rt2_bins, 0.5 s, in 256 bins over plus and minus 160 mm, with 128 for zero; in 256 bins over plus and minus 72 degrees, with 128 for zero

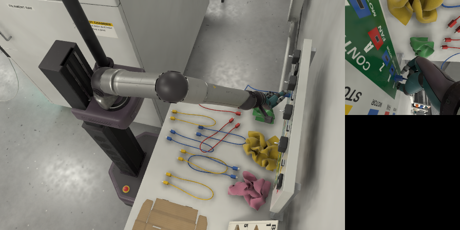R 732 229 205, 70 71 -6, -11 3 -99, 15, tips 15 26 124, 15 69 125, 7 43 70, -10 40 62, -22 40 56. Base. Camera 635 -531 1276, -27 45 -85, 94 30 -14

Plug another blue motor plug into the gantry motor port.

0 121 106 128 128 128 128 216 128 128 128 128 128 128 128 128 130 128 128 131 128 128 129 128 128 128
